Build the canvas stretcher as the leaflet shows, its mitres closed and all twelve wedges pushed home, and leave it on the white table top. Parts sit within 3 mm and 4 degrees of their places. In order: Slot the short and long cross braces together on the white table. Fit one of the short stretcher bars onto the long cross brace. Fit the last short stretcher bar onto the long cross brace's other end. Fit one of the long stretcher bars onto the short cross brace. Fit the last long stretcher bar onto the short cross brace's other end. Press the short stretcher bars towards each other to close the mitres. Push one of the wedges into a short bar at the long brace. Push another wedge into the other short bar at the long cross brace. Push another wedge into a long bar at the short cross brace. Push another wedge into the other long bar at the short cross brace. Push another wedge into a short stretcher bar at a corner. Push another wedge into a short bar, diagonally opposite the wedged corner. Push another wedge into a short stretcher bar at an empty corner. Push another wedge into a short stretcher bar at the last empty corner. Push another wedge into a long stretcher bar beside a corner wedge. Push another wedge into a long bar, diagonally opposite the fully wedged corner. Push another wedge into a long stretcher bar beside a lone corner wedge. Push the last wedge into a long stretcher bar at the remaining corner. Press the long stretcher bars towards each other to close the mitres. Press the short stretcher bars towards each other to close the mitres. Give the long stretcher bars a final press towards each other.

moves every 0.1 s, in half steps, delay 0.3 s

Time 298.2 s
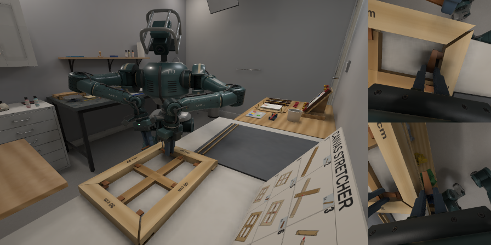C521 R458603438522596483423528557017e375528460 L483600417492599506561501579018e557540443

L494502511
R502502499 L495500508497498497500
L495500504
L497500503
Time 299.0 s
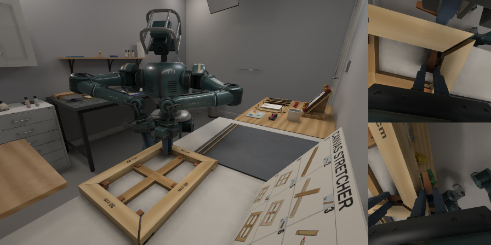C521 R458604436522596483422528556017e376529460 L481600421498600499558501581018e554539442

R503500497 L497502503
R505500496 L495502504
R507498497499500498500 L493500505
R509498495 L491500505
L490500506
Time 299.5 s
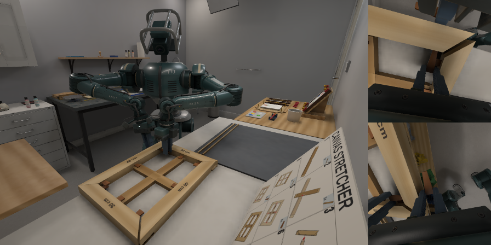C521 R458605436522596484422527557017e376529460 L481600421499600499558501581018e554540442

L490500508503502503500
L492500507
hold
hold
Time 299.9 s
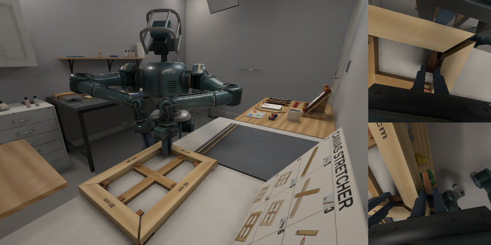C521 R458605436521596484422527557017e376529460 L481600421499600499558501582018e554540441

R507498495 L493500505501500504500
R505498496497498497500 L497500503
R501498497 L502498499501498502500
R498498501 L507498495
R494500502 L508496493
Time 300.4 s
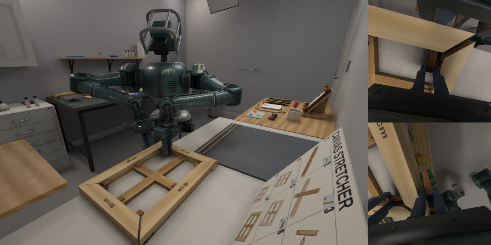C521 R458605436522596484422527556017e376529460 L481600421499600499558501581018e554540442

R494502502 L508496493500498500500
R494500502503500501500 L505494496
R494500502
L500498500
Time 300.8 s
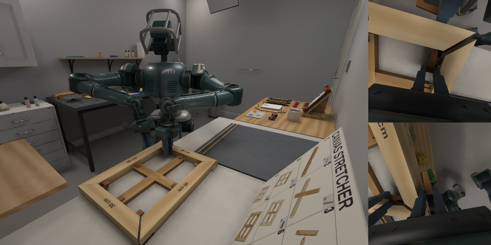C521 R458605436523596483422529555017e375529460 L482600420498600500557501582018e555539442

hold
hold
R502500499 L498500501
L496502501
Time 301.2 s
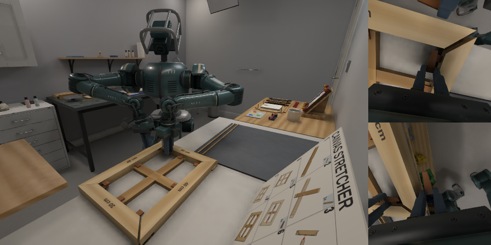C521 R457604437522596484422528556017e375529461 L483599419498600499557501582018e555539442

R502500499 L494502502
R501500497 L497502503
L497502503
R502500499 L497502503
L494500502
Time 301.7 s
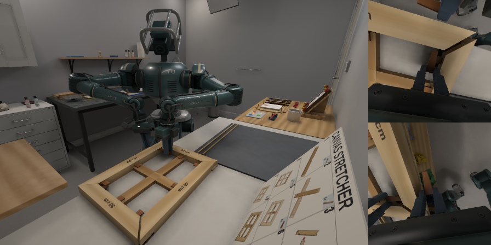C521 R457605436522596484422528556017e375529460 L482599420498600499557501582018e555539442

L496500501
L496502501
hold
L499502503
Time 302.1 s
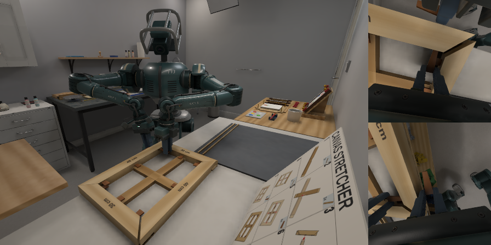C521 R458605436522596484422528556017e375529460 L481600420498600499557501582018e554540441

L499502503
L498504501
L498504501
R501500497 L496502501
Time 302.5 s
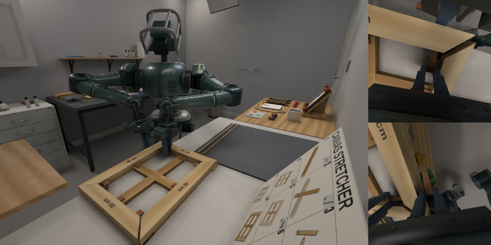C521 R458605436522596484422528556017e375529460 L481600421498600499557501582018e554540441

R505500496 L495500504
R507498495497500499500 L495498504
L493498505
R507498495 L493498505503502501500
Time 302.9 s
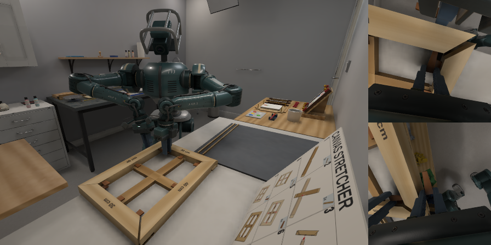C521 R458605436522596484422527556017e375529460 L480600421498600499557501582018e553540441

R506498498499498498500
hold
hold
L495500504501500502510
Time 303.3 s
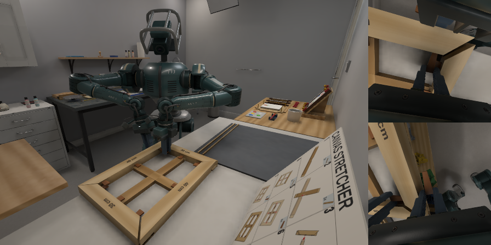C521 R458605436522596484421527556017e376529460 L480600421499600500557501582018e553540441

L495500504501500502504
L498500501
R502498499499500498500 L514500491501502502500
R500500500 L528500483498504501500
L528500483
L515500490
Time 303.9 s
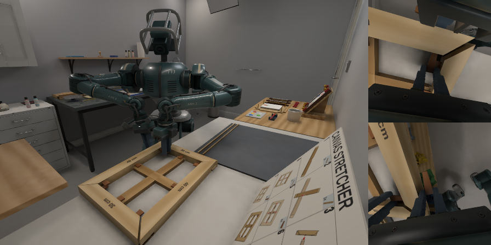C521 R458604436523596483422528555017e376530460 L482600420498600500557501582018e554540441

R498500501
L501502497
L502500499500500500478
hold
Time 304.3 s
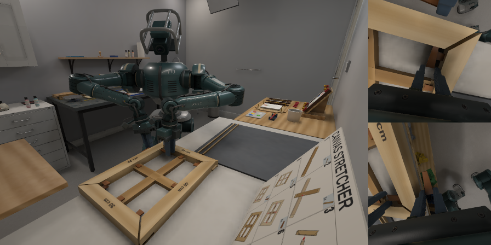C521 R458605436523596483422528555017e375530460 L484600418498600499558502581022e556540442

hold
L500500500
hold
R502498499 L495500504
L488500509503500501500
R504498499 L483500511
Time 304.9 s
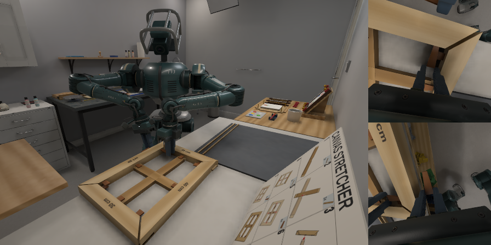C521 R458605436523596483422528555017e375530460 L485601418498600499558502581018e557540443

R504498499499500498500 L481500512e490494495
L482500513501502502500
R505498496 L480500514
L479500517
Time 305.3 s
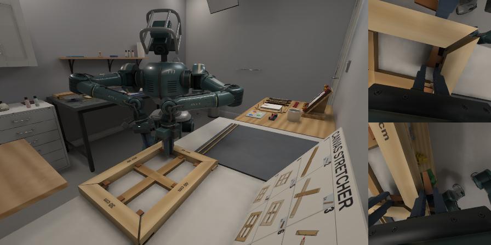C521 R458604436522596484422528556017e375529460 L482601420499600500558501581018e555540442

R509498495497498497500 L475500518
L476500520
L476500520
R512496493 L479500517
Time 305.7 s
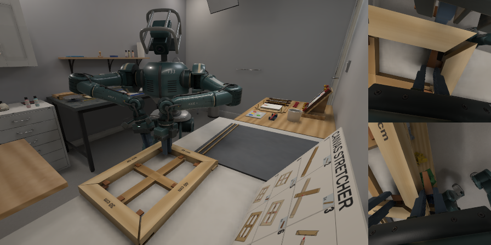C521 R458604436522596484421527555017e375529460 L480600421499600499558501581018e553539441

R514494491 L482502515504502505500
L485502512
hold
hold
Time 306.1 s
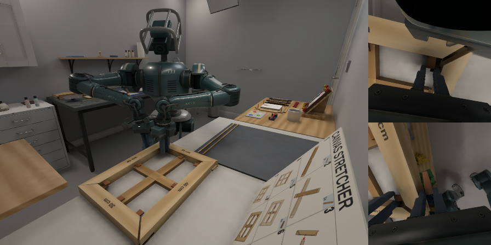C521 R458604436522596484421527555017e376529460 L478600423499600499558501581018e551540441

hold
L491500510501502504510
L489500511501502504504
R503498497 L497502503
R493504503501500502500 L510502492500498500500
